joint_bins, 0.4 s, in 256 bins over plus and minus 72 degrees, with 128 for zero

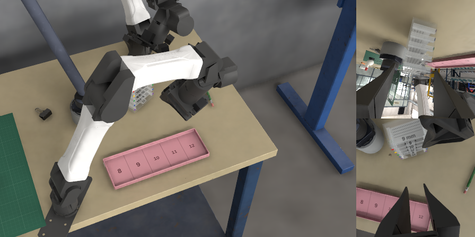R joints 46 28 76 83 64 72, 230 35 130, -38 23 -89, 46 89 3, 30. L joints 38 -33 137 61 45 -66, 136 124 104, -29 -67 -68, 93 -36 -4, 75. Camera 480 -834 1127, -15 62 -77, 96 27 2

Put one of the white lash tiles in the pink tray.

135 130 134 122 125 128 103 94 142 137 148 86 73 255
